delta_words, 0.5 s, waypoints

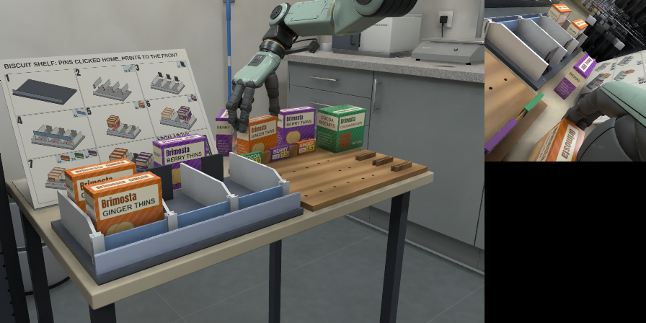R 35 254 1115, 0 100 0, -73 0 -69, 100, tips 19 -3 149, 31 116 152, 8 115 150, -14 48 76. Base. Camera 1151, 0 31 95, 100 1 0

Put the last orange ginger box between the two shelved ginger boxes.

R up 18 tipaway 0 close 16t501513502i500497499m500493500r500501495 B500500500
